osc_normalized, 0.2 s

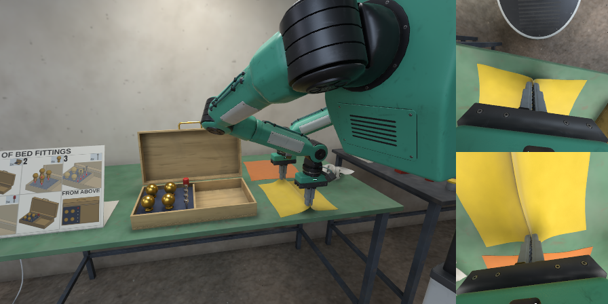R 627 -120 38, 1 -1 -100, 23 97 -1, 2. L 388 -66 37, 1 0 -100, 22 98 0, 3. Base. Camera -208 524 494, 88 -37 -30, -40 -92 -2

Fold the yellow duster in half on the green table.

[-0.005, 0.001, 0.148, 0.000, 0.000, 0.000, 0.92, 0.000, -0.002, 0.154, 0.000, 0.000, 0.000, 0.91, 0.000, 0.000, 0.000]
